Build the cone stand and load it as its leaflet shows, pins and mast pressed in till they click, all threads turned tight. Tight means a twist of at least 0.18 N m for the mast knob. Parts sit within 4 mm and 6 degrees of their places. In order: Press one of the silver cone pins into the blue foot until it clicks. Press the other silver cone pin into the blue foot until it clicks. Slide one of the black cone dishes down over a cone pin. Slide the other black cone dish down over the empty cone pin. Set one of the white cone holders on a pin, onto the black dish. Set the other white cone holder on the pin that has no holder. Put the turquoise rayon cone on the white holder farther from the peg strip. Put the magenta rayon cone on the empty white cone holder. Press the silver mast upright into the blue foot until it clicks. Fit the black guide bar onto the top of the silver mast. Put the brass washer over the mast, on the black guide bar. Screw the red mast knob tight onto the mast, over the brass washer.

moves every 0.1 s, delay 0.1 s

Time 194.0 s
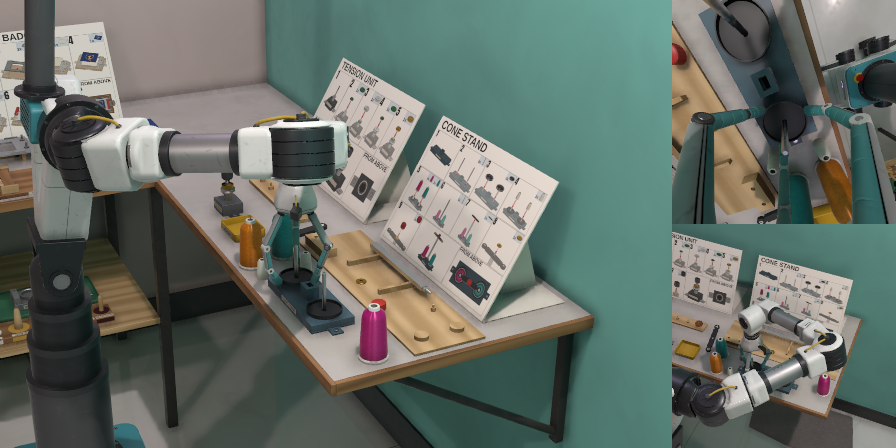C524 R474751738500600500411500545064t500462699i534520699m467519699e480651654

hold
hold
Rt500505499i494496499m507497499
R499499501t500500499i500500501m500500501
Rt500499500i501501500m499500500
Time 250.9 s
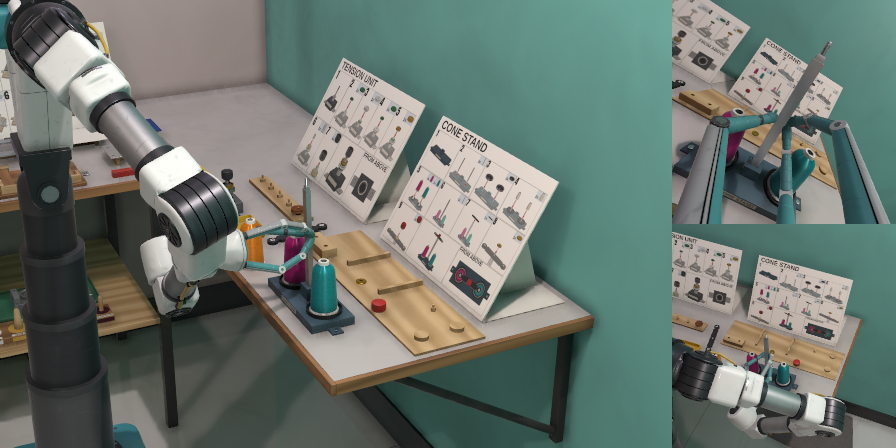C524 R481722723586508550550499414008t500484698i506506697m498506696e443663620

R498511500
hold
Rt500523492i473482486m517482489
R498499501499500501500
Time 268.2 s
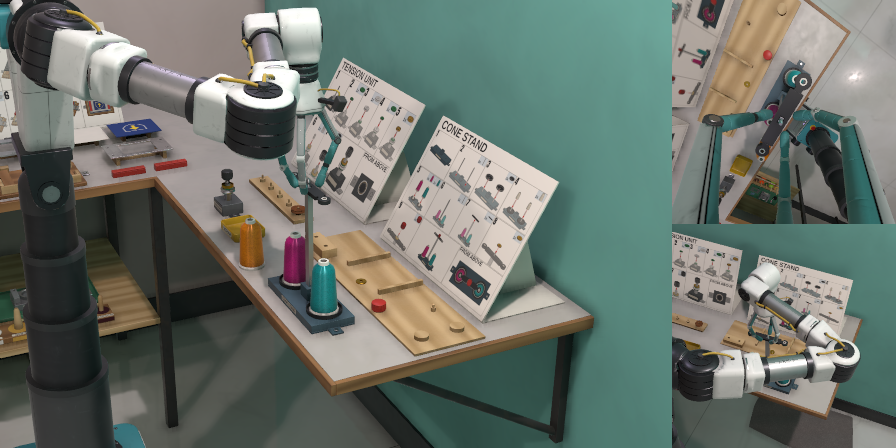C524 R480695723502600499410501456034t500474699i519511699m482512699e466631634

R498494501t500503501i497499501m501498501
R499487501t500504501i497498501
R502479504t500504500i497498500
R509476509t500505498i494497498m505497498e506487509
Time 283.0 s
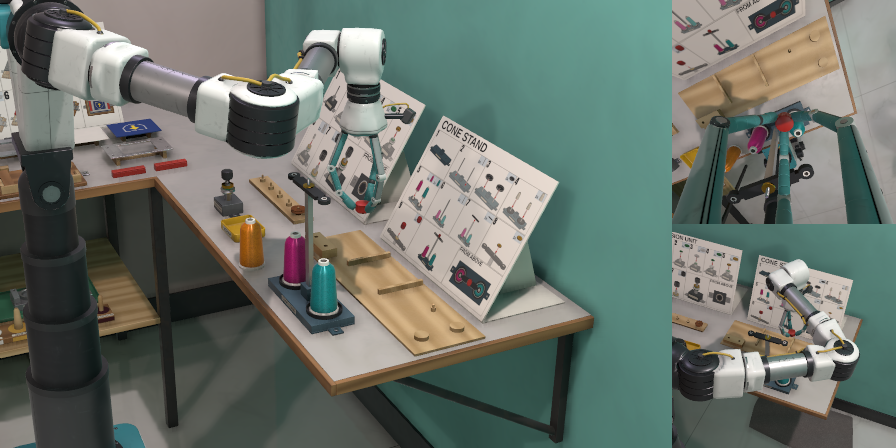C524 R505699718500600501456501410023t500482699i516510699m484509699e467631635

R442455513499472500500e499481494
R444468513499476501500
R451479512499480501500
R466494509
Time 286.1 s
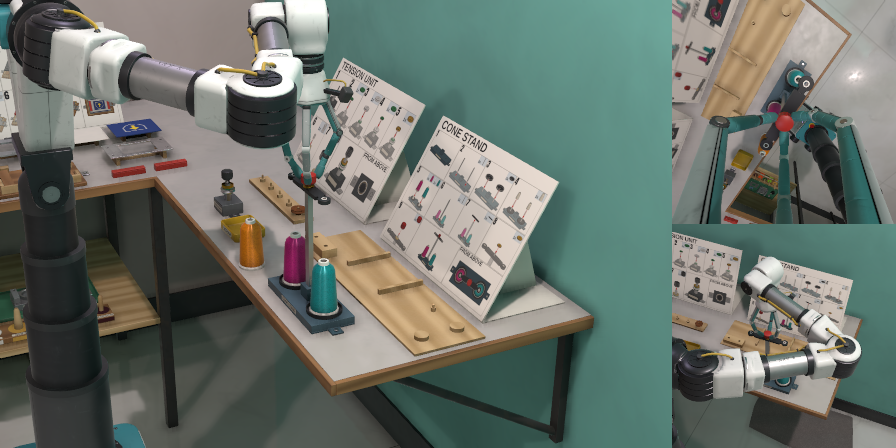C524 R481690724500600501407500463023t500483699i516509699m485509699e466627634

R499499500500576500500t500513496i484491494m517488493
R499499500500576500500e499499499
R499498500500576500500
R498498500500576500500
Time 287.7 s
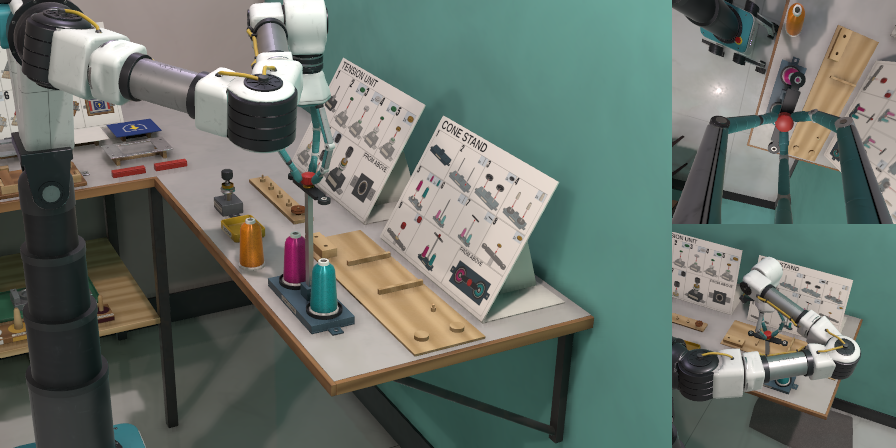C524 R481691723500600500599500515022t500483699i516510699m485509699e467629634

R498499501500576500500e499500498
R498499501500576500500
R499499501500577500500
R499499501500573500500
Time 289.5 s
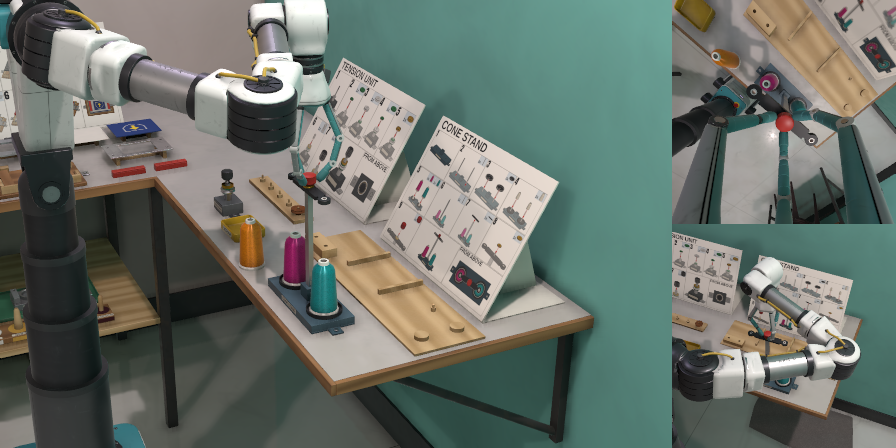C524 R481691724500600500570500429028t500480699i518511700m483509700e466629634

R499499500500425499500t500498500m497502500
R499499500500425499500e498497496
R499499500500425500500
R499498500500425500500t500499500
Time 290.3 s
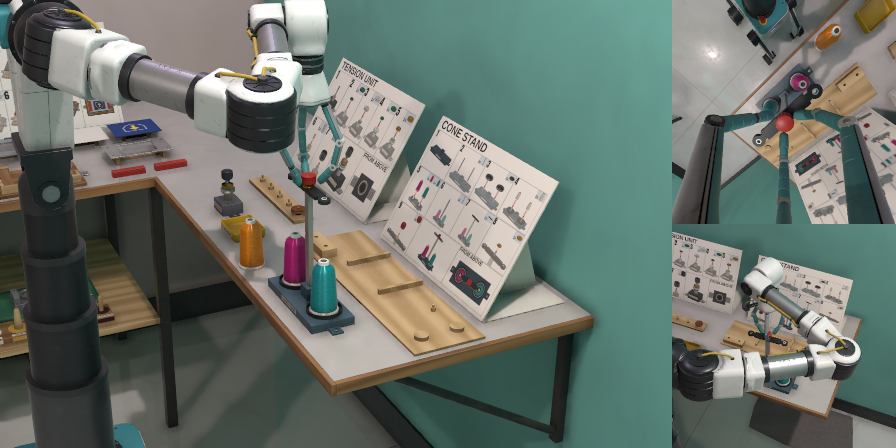C524 R481691723500600500565500576034t500476699i520512700m479512699e466629634

R499498501500425499500
R499498501500425500500
R499498501500424500500
R499499501500424500500e499497499
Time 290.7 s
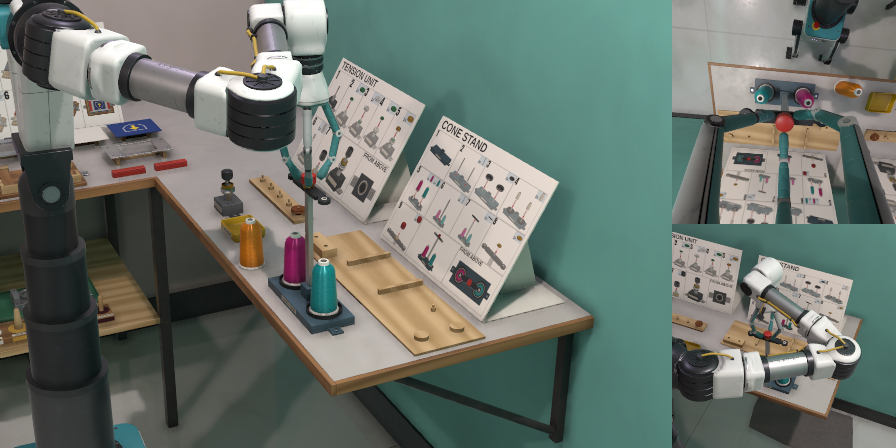C524 R481691723501600500488500599034t500476699i520512700m479512699e466628634

R498499501500425500500
R498499501500425500500
R498499501500425499500
R498499501500425499500
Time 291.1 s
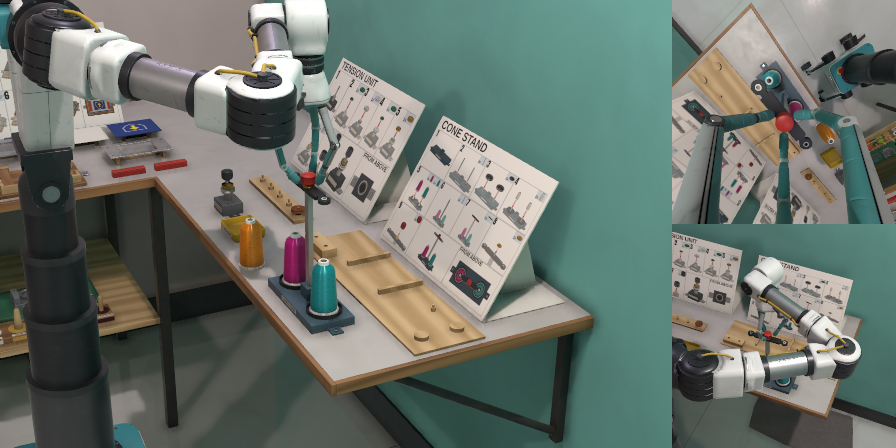C524 R481691723500600500418500557034t500476699i520512700m479512699e466628634

R498499501500425499500
R498499500499425500500e499497497
R498499500499425500500
R499499501500425500500
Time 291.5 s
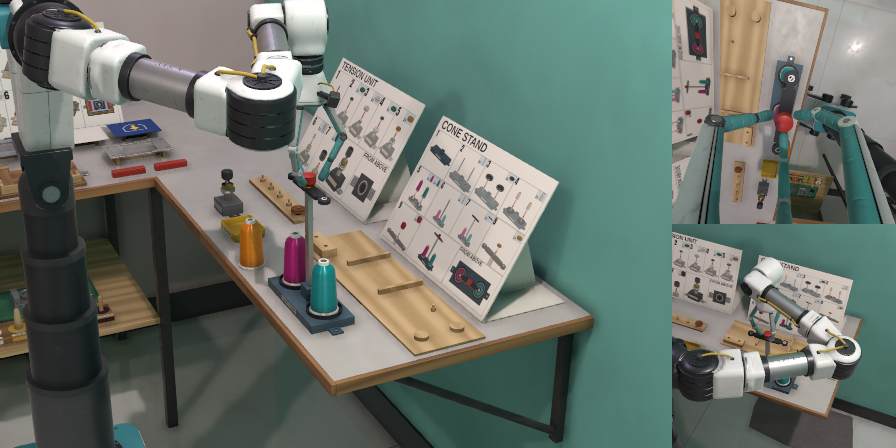C524 R481691724500600501402500478034t500476699i520512700m479512699e466628634

R499499501500425500500
R499498501500425500500
R498498500500428500500e499497498
R498499501500448500500
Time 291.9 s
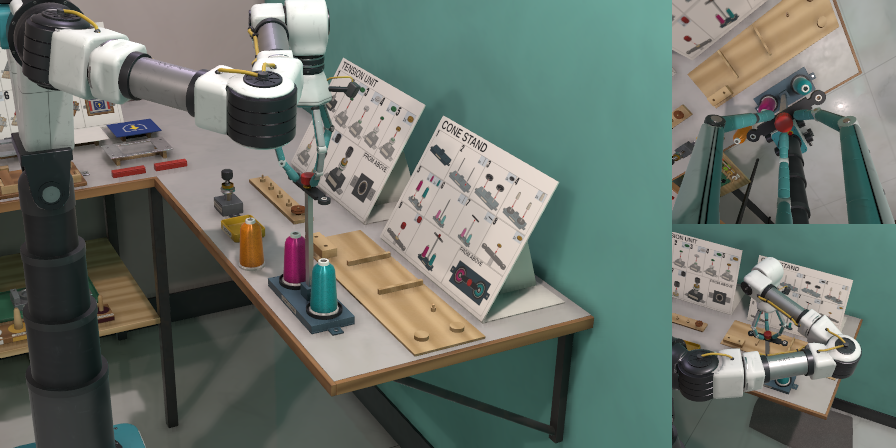C524 R481691723500600500451500413034t500476699i520512700m479512699e467628634

R498499501500470500500
hold
hold
hold
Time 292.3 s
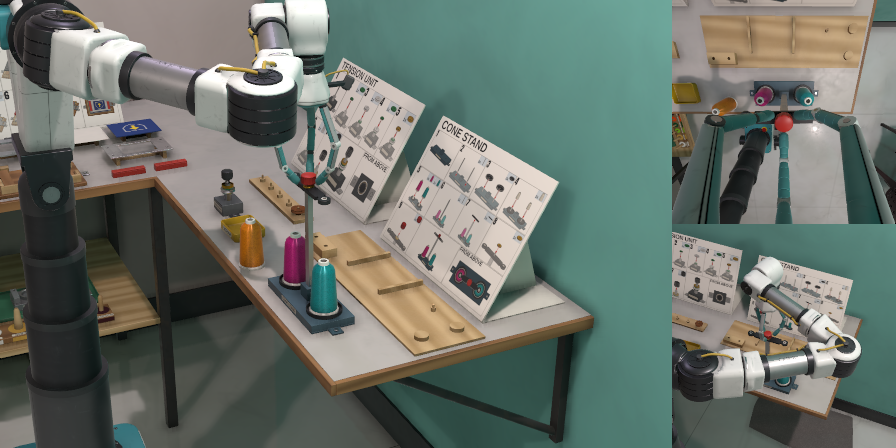C524 R481691724500600500494500400034t500476699i520512700m479512699e467627634

hold
hold
R499499500500505499500t500504500i496497500m504498500
R499499500500513499500
R498499500500532500500t500504500i496497500m504498500
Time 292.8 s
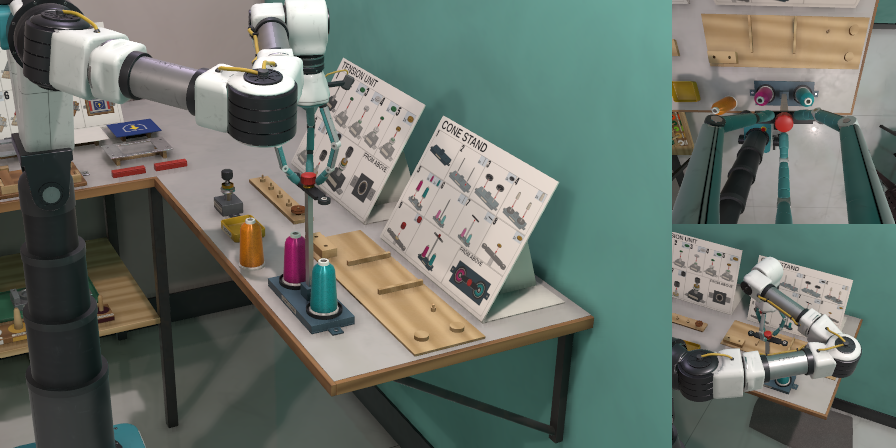C524 R481691724500600500494500400032t500477699i519511700m480511699e467627634

R498499501500551500500t500504500i495497500m504498500
R498499501500565500500t500500501i499500500m504498500
R499499501500572500500t500502499i496499498m502498499
R499499500500574500500t500507497i489496496m508494496e498500497
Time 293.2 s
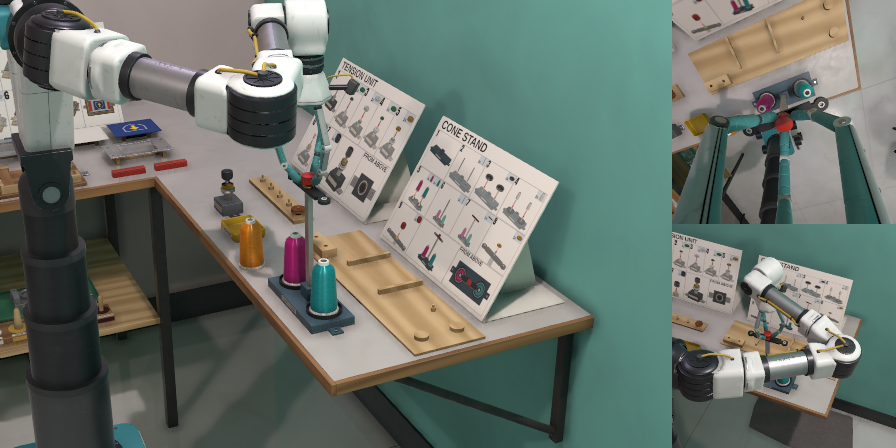C524 R481691724500600500459500409025t500481700i517508700m484510700e467627634

R499499501500575500500t500513496i483491494m514490494
R499499501500575500500t500511497i484492495
R498498501500575499500t500509498i487494496m512491496
R498498501500575500500t500508498m510491496e498500496
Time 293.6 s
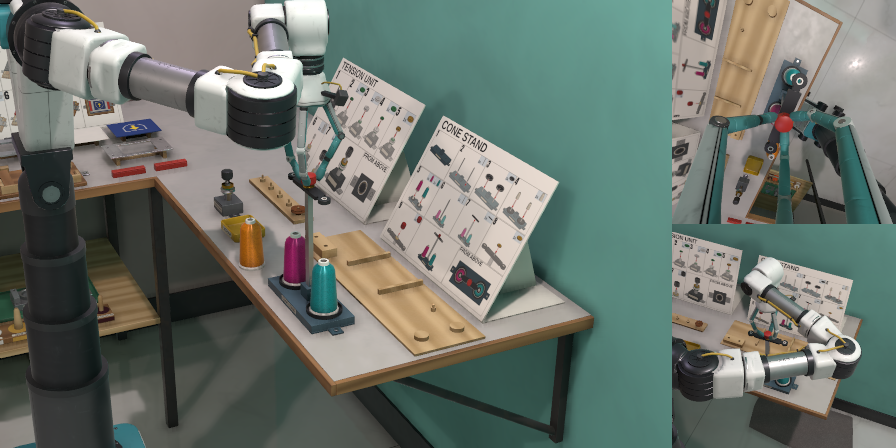C524 R481691723500600500402500478022t500482699i515508699m485510699e466628634

R498499501500575500500t500509497i486493495m512490495
R499499501500576500500t500511496i484492494m514490494
R499499501500576500500t500513496i482491494m516489494
R499498501500576500500t500511497i484492495m514490495e499500498
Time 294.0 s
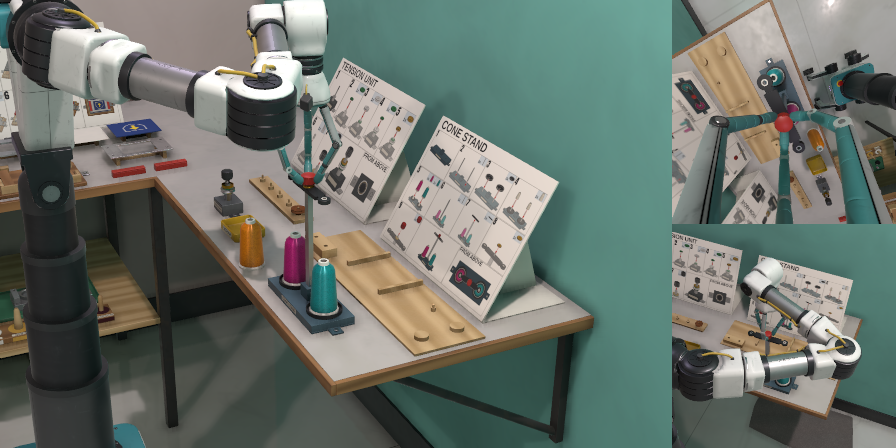C524 R481691724500600500412500548022t500482699i515508699m485509699e466628634

R499498501500575500500t500512496i482491493m515488493
R499498500500575500500m515488494
R499499500500575500500
R499499500500575500500t500508498i488495496m510492496
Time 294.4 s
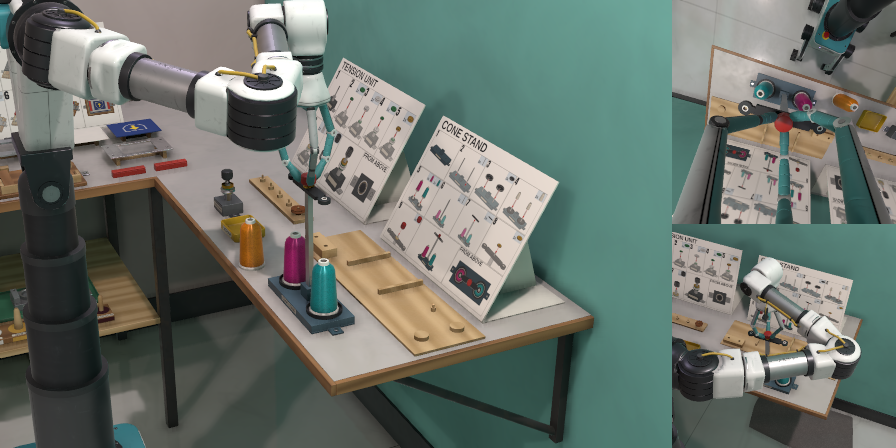C524 R481691724500600500487500599022t500482699i515508699m485509699e466628634

R499499500500575500500t500509497i486493495m512490495e499499499
R499499500500575500500t500508498m511491496
R498499500500576500500i487494496m510491496
R498499500500576500500t500509497i485493495m512490495
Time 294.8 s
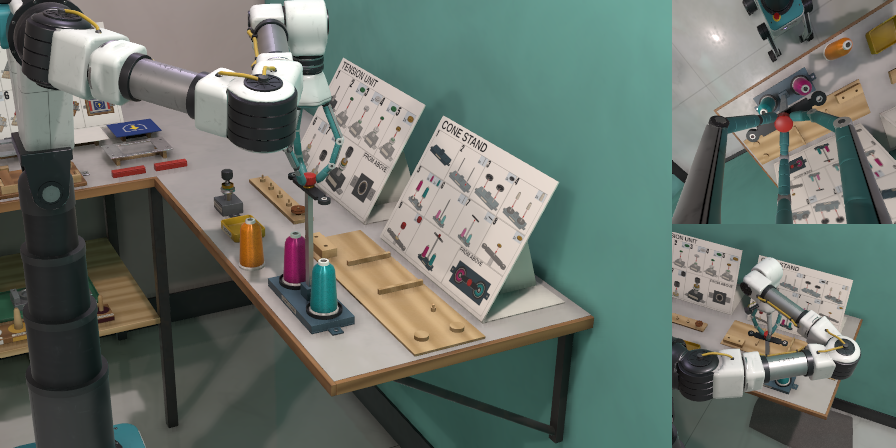C524 R481691724500600500565500576022t500482699i515508699m485509699e467629634

R498499500500576500500t500511496i484493494m513489494
R498499500500575500500t500512496i482491493m515488494e499499499
R498499500500575500500
R498498500500575500500t500511497i484492494m513489495
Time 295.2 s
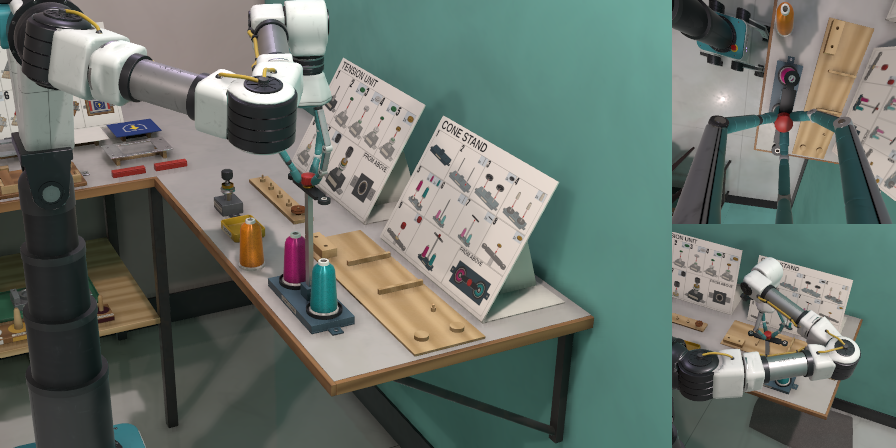C524 R481691724500600500599500513022t500482698i515508699m485509699e466630634

R498498500500575500500t500512497i482491494m515488494
R498499501500575500500
R498499501500571500500t500512496
R498499501500552500500i482492493
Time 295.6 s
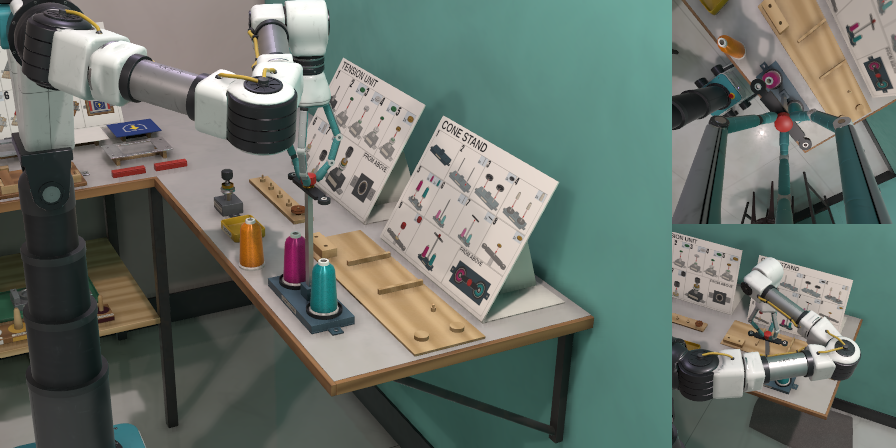C524 R481691723500600500569500428022t500482699i515508699m485509699e466630634

R498499501500530500500t500510497i485493494m512490495
Rt500508498i487494496m510491496
hold
hold
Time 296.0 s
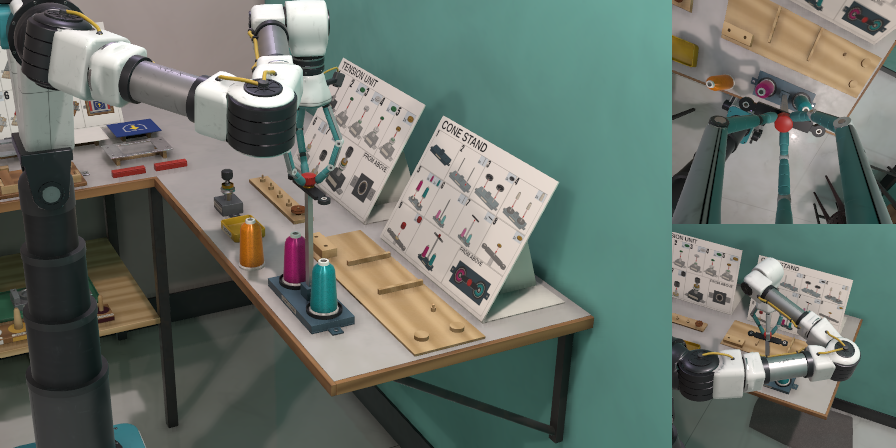C524 R481691723500600500531500405022t500482699i515508699m485509699e466631634

hold
hold
R498499501500495500500t500504499i494497498m505496498
R498499501500487500500t500499500i500500501m500500501
R498499501500466500500i501500500m499500500e499496498
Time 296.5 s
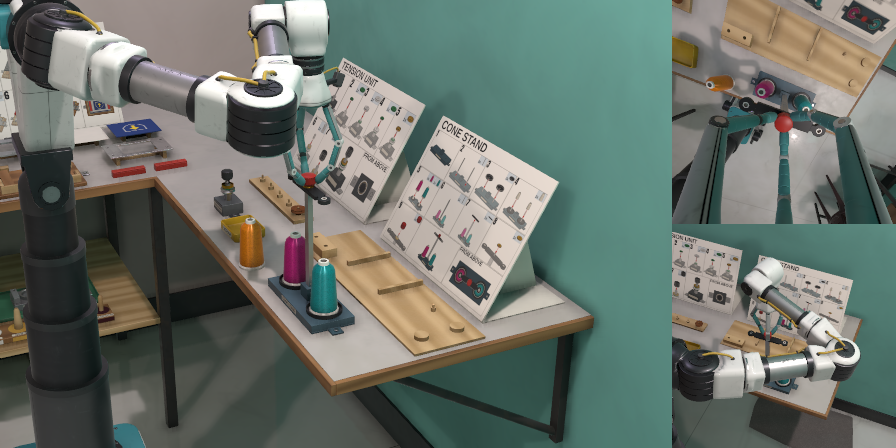C524 R481691723500600500531500405022t500482699i515508699m485509699e466631634

R498499501500445500500t500498500i501500500m499501500
R499499501500430499500t500498500i501500499m499501499
R499498500500423499500t500497500i502500499m498502500
R499498500500421500500t500499500
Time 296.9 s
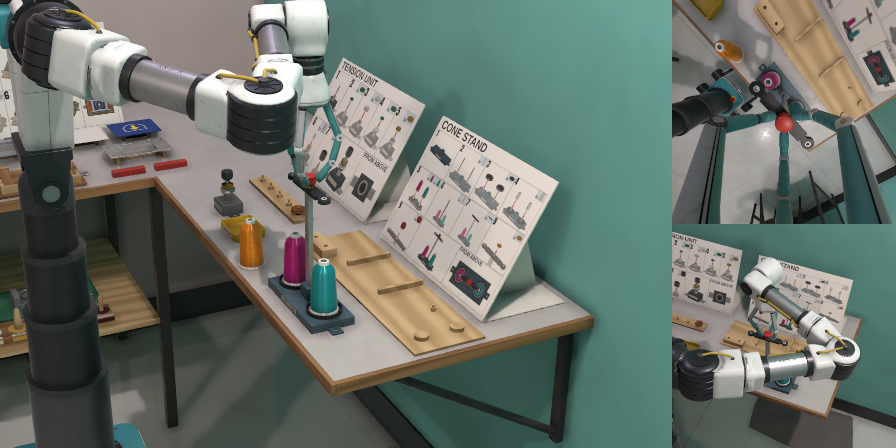C524 R481691724500600500572500431027t500479699i517509700m483510699e466630634

R499498500500420500500i502501500m498501500e499496498
R499499501500419500500t500499500i502502500
R499499501500419500500m499501500
R498499501500419500500
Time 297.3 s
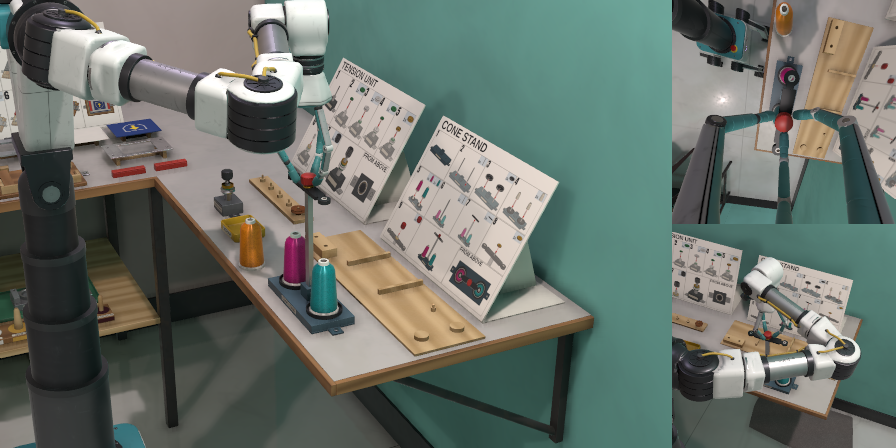C524 R481691724500600500597500523032t500477699i520511699m481511699e466629634

R498499501500419499500m499500500
R498499501500419499500t500499500e498497496
R498499500500419499500
R499499500499419500500
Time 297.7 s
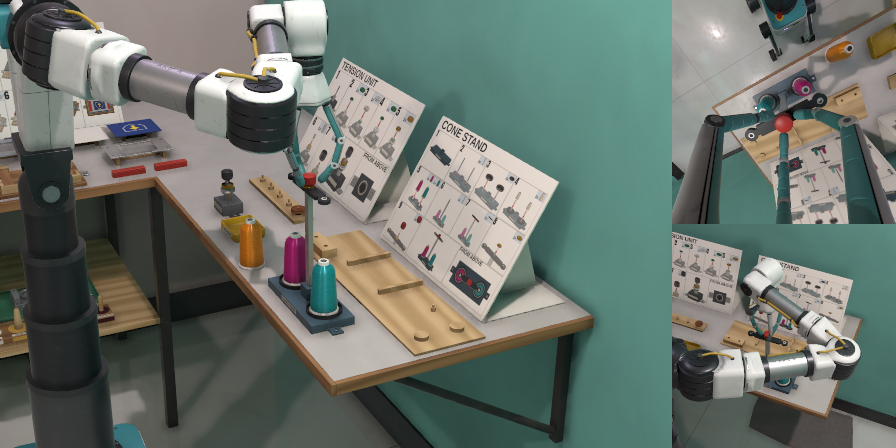C524 R481691724500600500552500585034t500477699i521512699m480512699e466629634

R499499501499419500500
R499499501499419500500
R499498501500419500500e499497498
R498498501500419500500
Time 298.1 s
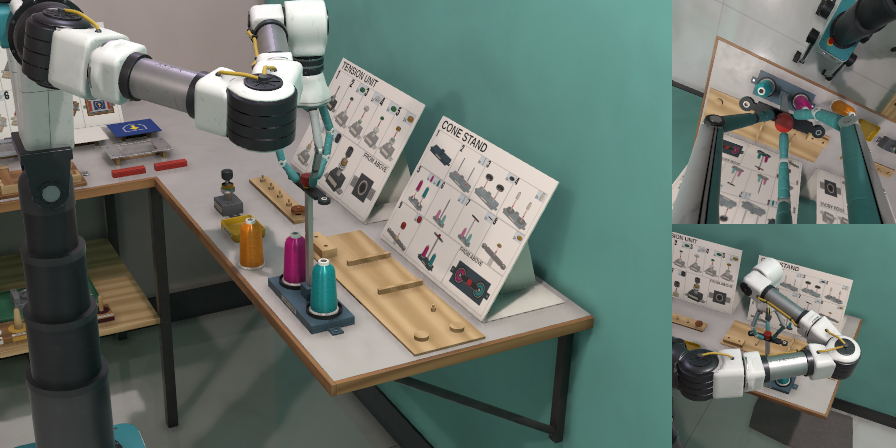C524 R481691724500600500456500590034t500476699i521512699m480512699e466629634

R498498500500419500500
R498499500500419500500
R499499500500419499500
R499499501500419499500e498497495
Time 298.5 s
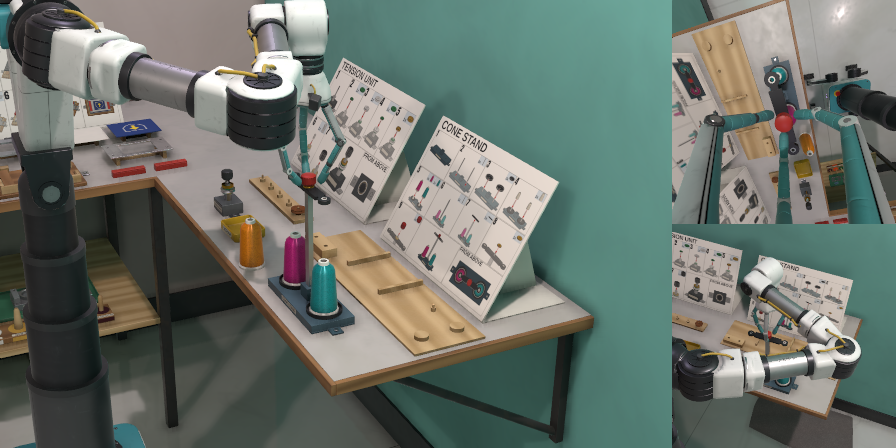C524 R481691723500600500402500521034t500476699i521512699m480512699e466628634

R498499501500419499500
R498499501500419500500
R498499501500419500500
R499499501500419500500
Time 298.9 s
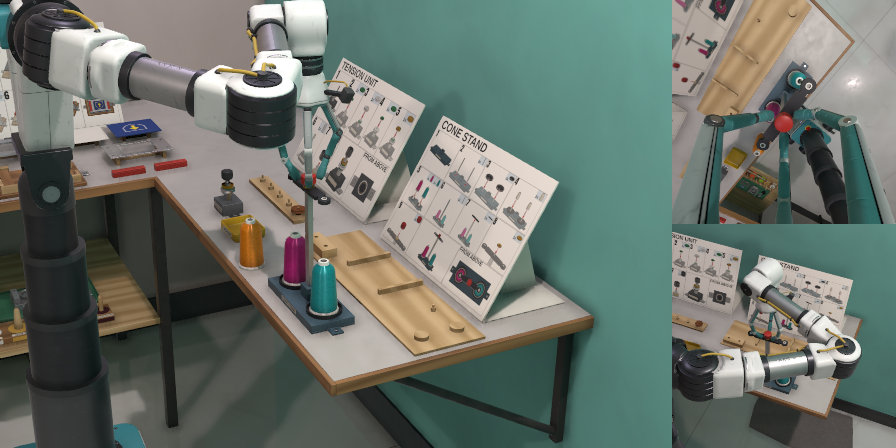C524 R481691723500600500416500446034t500476699i521512699m480512699e466627634

R499499501500423500500e499498498
R499499501500444500500
R499498500500468500500
hold
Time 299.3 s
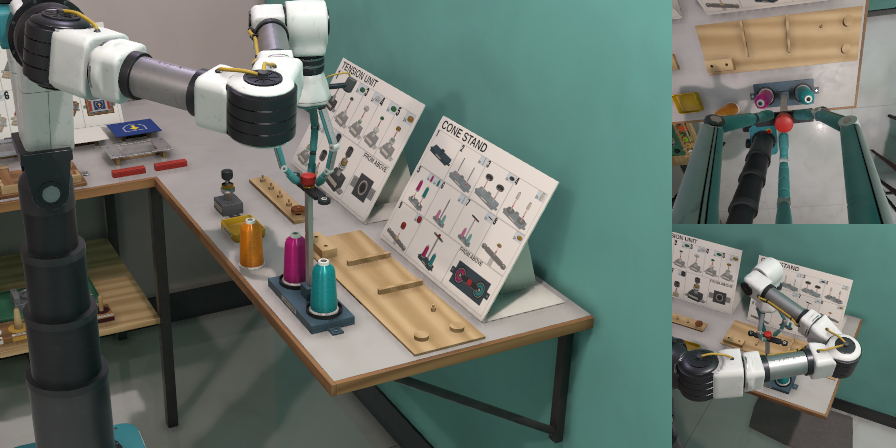C524 R481691724500600500488500401034t500476699i521512699m480512699e467627634

hold
R498499501
hold
R498499501500503499500t500504500i496498500m504498500
R498499501500508499500
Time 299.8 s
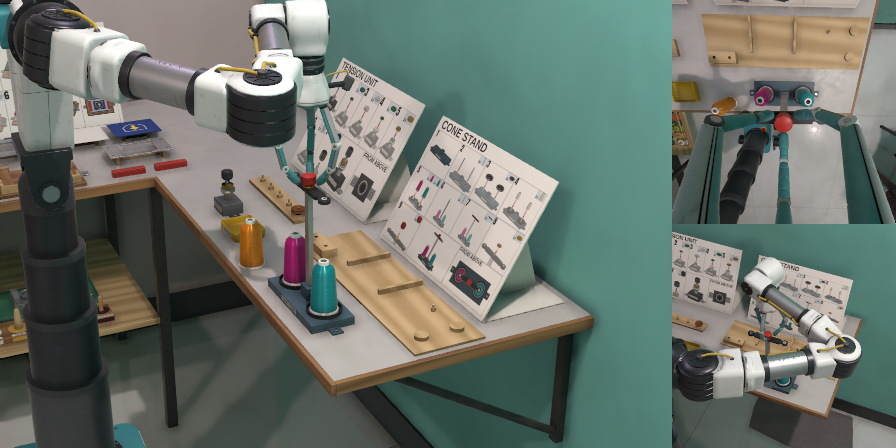C524 R481691723499600500495500400034t500476699i521512699m480512699e466627634

R498499501500522500500t500504500i496498500m504498500
R499499501500542500500t500504500i496498500m504498500
R499499501500559500500i496498500m504498500
R499499500500569500500t500501500i498499500m501499500
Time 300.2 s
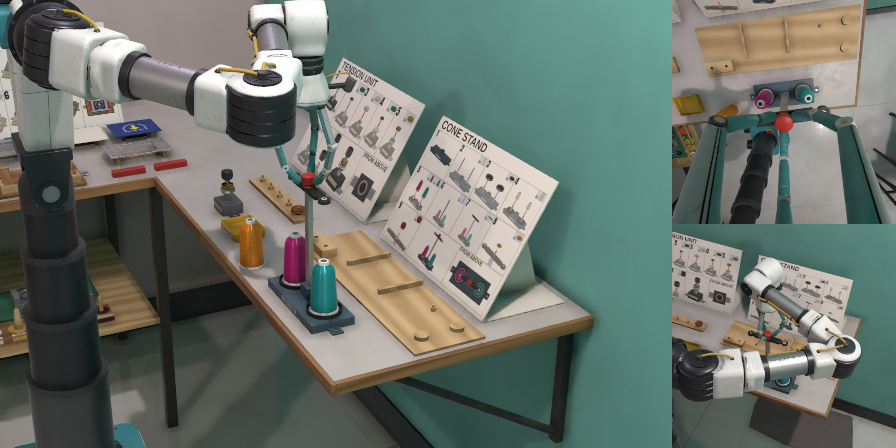C524 R481691724500600500474500403025t500481699i517509700m484510699e466627634

R498499500500573500500t500505498i492496497m507494497e498501497
R498499500500574500500t500510496i485493494m513490494
R499499501500575500500t500513496i482492493m517488493
R499499501500575500500e499499498
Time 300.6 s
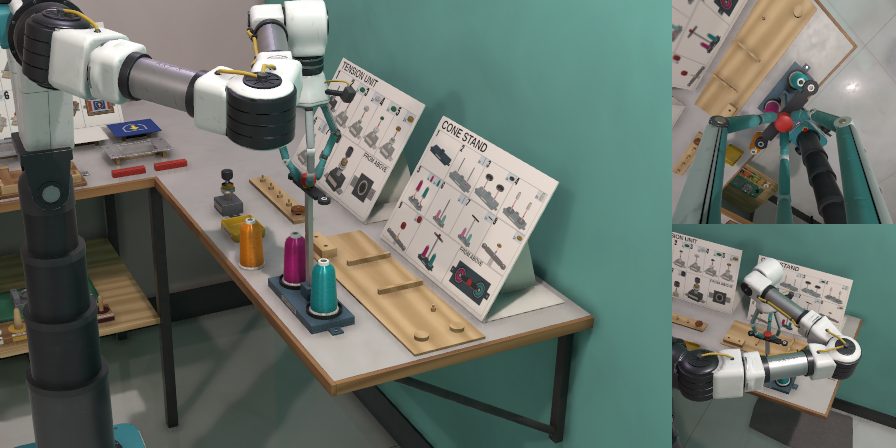C524 R481691723500600501414500449022t500482699i516508699m485509699e466628634

R499499501500575500500
R498499501500575500500
R498499501500576500500
R498499501500576500500
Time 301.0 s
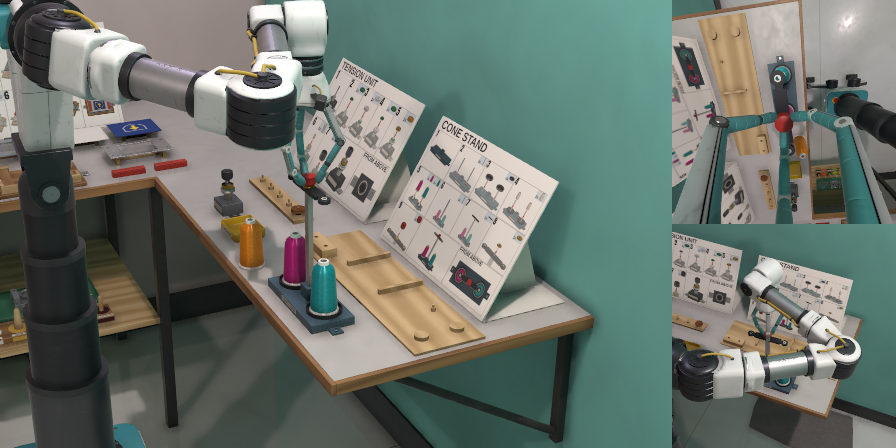C524 R481691724500600500404500529022t500483699i515508699m485509699e466628634

R499499500500576500500e499499499
R499499500500575500500
R499498501500575500500
R499499501500575500500
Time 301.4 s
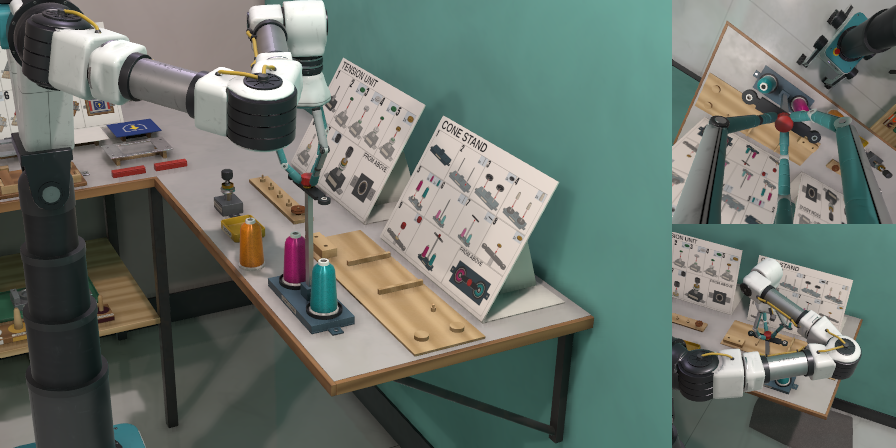C524 R481691724501600500458500591022t500483699i515508699m485509699e466628634

R499499501500575500500
R499499500500575500500
R498499500500576500500e498501496
R498499500500576500500
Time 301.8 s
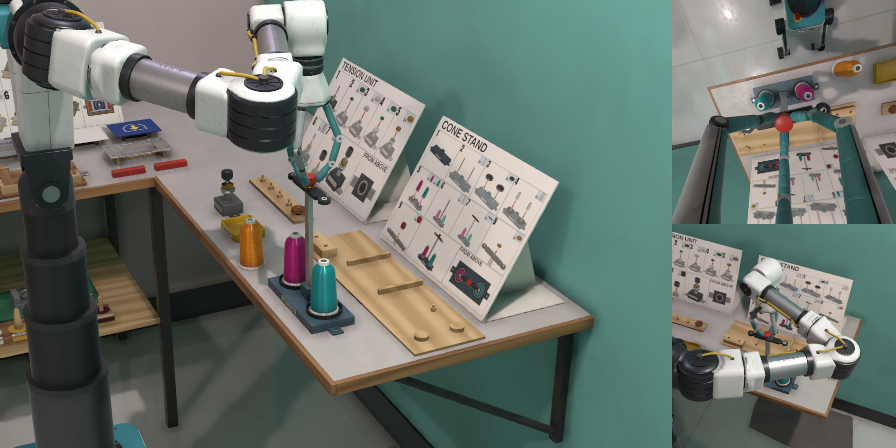C524 R481691724500600500539500592022t500483699i515508699m485509699e467629634

R498499501500576500500
R499499501500575500500
R499499500500575500500e498500496
R499499500500575500500
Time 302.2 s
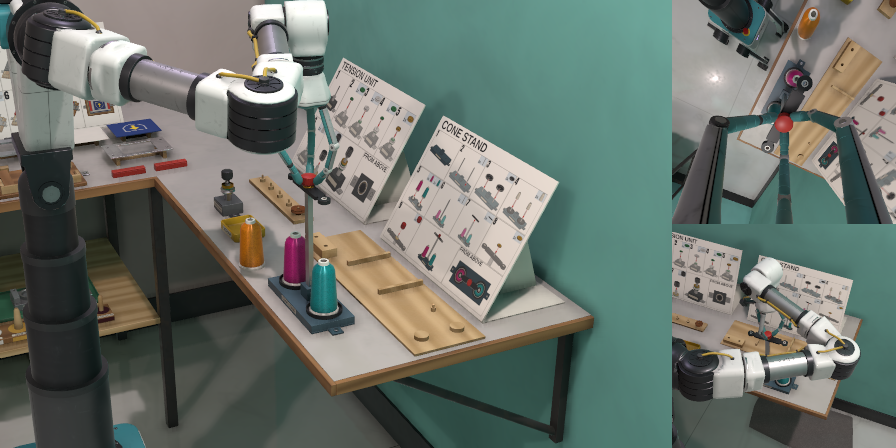C524 R481691724500600500594500533022t500483699i515508699m485509699e467630634

R498499500500575499500
R498499501500575499500i482493494m515488494
R498499500500575499500
R498499500500575500500e498500496
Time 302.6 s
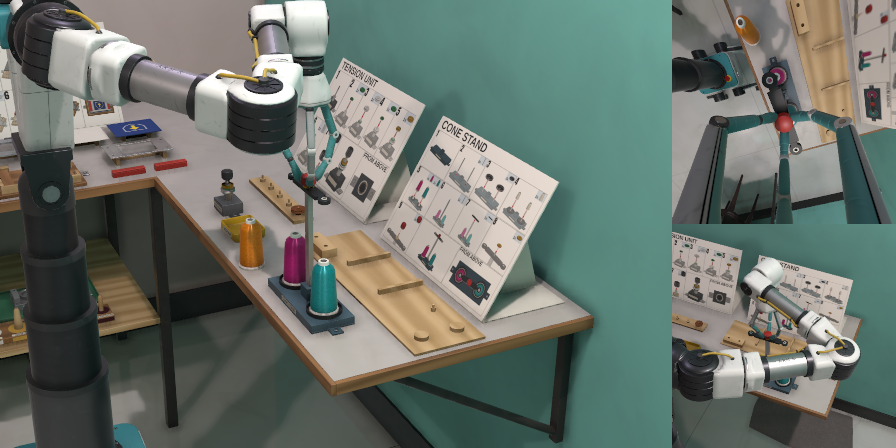C524 R481691724500600500592500462022t500483699i515508699m485509699e466630634

R499499500500563500500
R499499500500541500500
hold
R498499501
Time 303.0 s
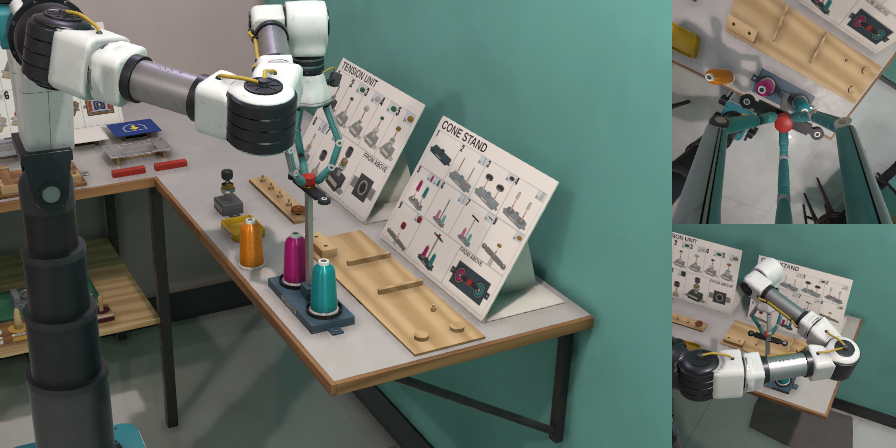C524 R481691723500600500536500407022t500482699i515509699m485508699e466630634

hold
Ri484492494m517490493
hold
Rt500509497i488494496m513492495
R498499500500495500500t500503499i496498499m504497499
R498499500500487500500t500499500i500501500m499500500
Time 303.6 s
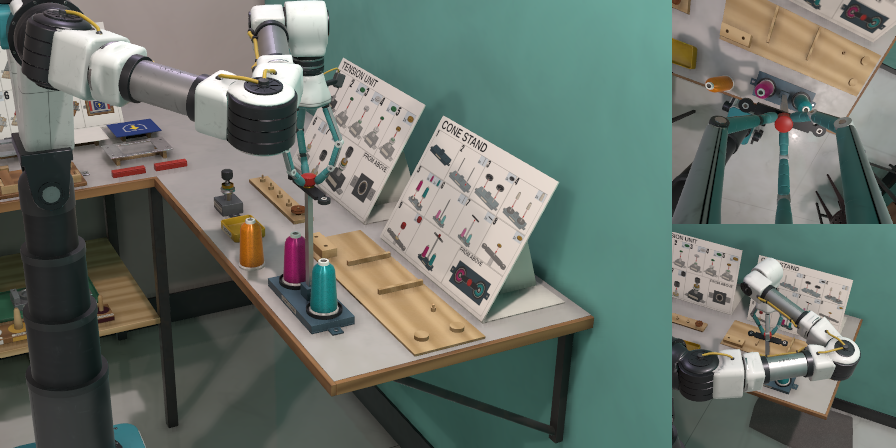C524 R481691724500600500530500404022t500482699i515509699m485508699e466630634

R498499500500468500500t500499500i501501500
R498499501500449500500t500498500i501501500m499501500
R499499501500435500500t500498500i502500500m498502500
R499498501500429500500t500497500i502500500m497502500e499498498
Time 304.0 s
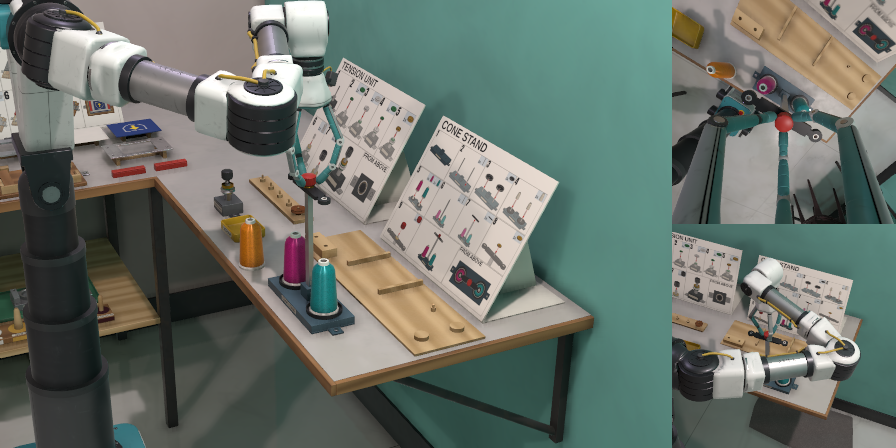C524 R481692723500600500555500417026t500480699i516511699m483509699e466630634

R499498501500426500500t500499500m498501500
R499498501500425500500t500499500i502501500m498501500
R498499501500425500500i502501500m499501500
R498499501500425500500t500499501e499497498
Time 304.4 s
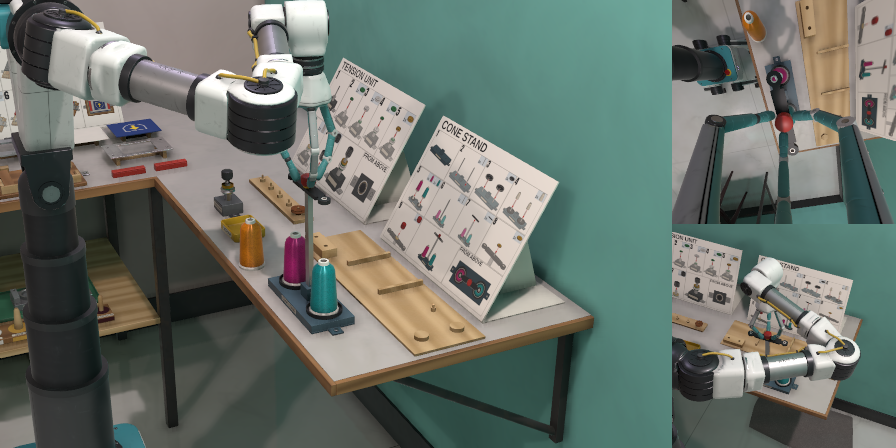C524 R481691724500600500598500482031t500478699i519511699m480511699e466630634

R498499501500425500500
R499499500500425500500i501500500
R499499500500425500500t500499500
R499499500500425500500
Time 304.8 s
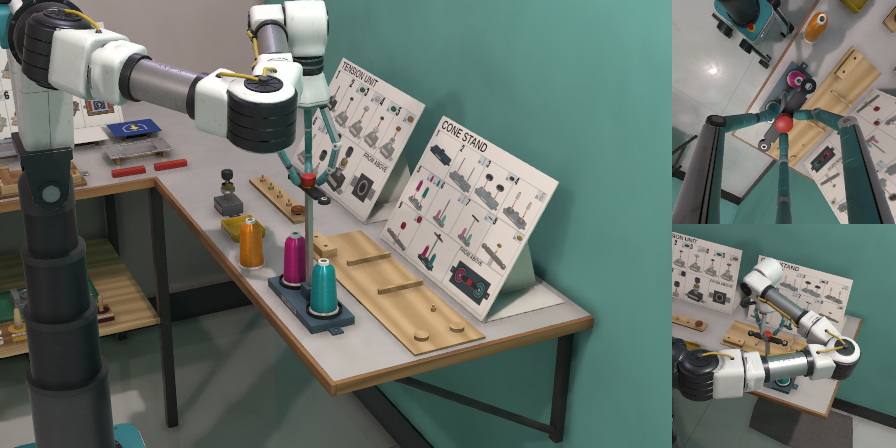C524 R481691724500600500580500560034t500477700i520512700m480511699e466629634

R499499501500425500500e499497498
R498499501500425500500
R498499501500425499500
R498498501500425499500
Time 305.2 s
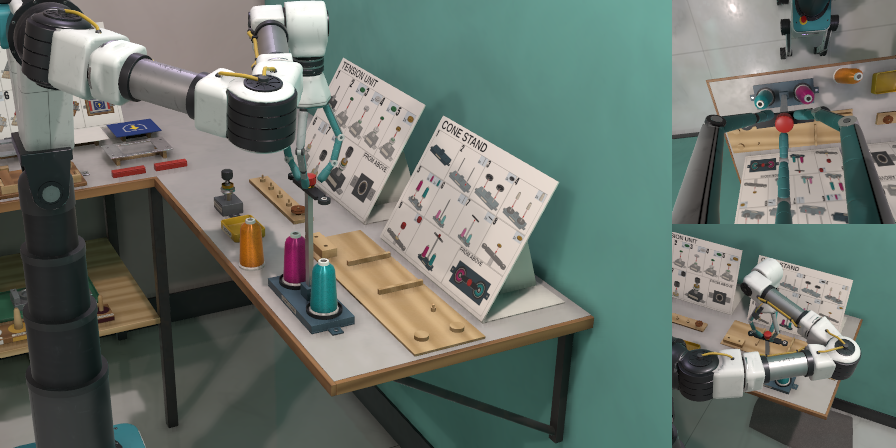C524 R481692723500600500509500600034t500476700i521512700m480511699e466629634

R499498501500424499500
R499498501500424500500e499497498
R499499501499425500500
R499499500499425500500
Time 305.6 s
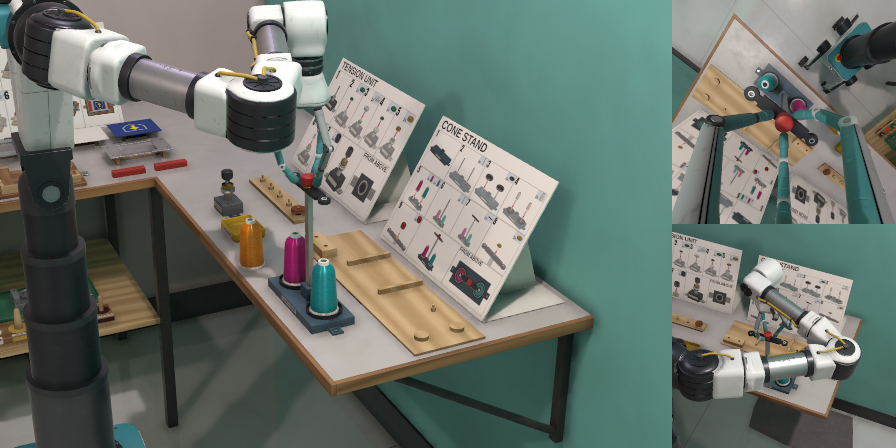C524 R481691724500600500432500573034t500476700i521512700m480511699e466629634

R498499500500425500500
R498499500500425500500e498497496
R498499500500425500500
R498499501500425499500
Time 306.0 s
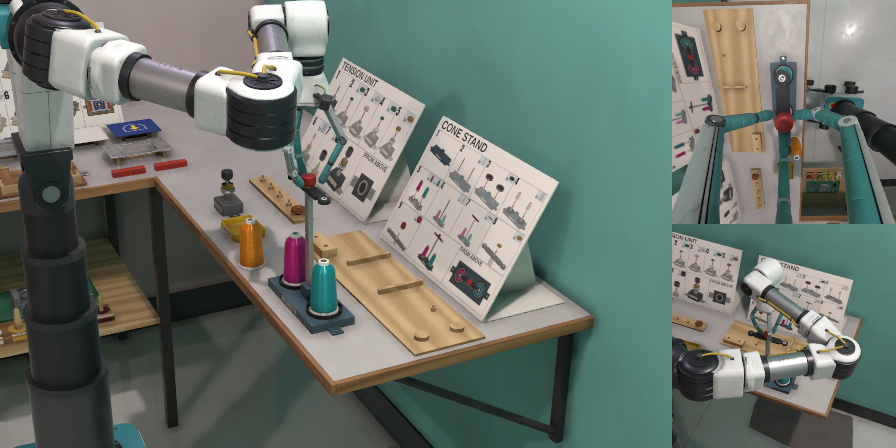C524 R481691723500600500400500499034t500476700i521512700m480511699e466628634

R499499501500425500500
R499499501500425500500
R499499501500425500500e499498498
R498499501500428500500
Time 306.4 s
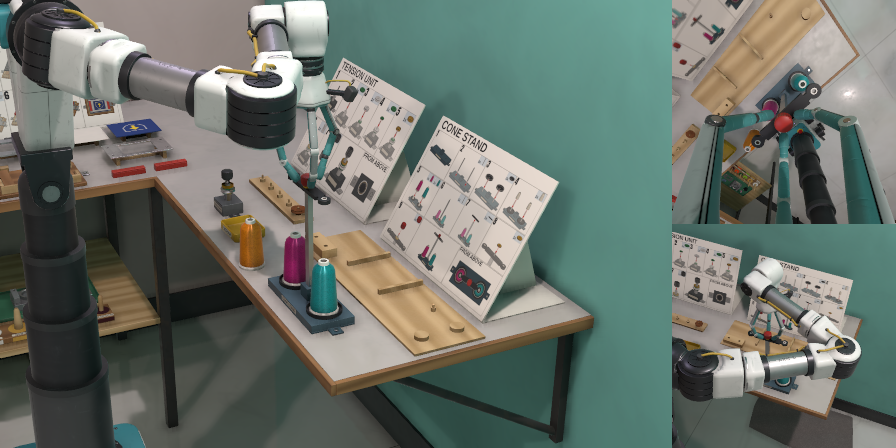C524 R481691723500600500426500433034t500476700i521512700m480511699e466628634

R498498501500448500500
R498498501500470500500
hold
hold
